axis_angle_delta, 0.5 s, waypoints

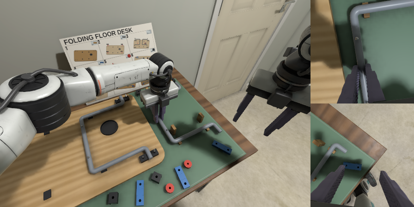R 360 -341 163, 0 0 -100, -68 -73 0, 78. L 515 -79 33, 0 0 -100, 32 -95 0, 15. Base. Camera 148 -11 540, 66 -10 -74, -14 -99 0

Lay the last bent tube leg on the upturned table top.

right position: 0.0 0.0 0.0
left position: -0.9 1.4 6.9; rotation: -0.03 -0.01 1.00 6.2; gripper: 0.7
base: 0.0 0.0 0.0
